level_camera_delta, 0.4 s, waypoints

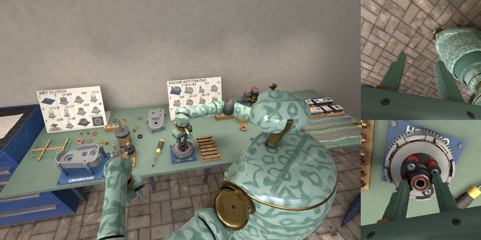R 6 758 649, -1 100 -1, -78 -1 -63, 36. L -194 695 291, 9 100 -5, 85 -5 53, 44. Base. Camera 865, 0 67 75, 100 1 0

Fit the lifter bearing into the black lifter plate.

R486417530 L500500500 B500500500
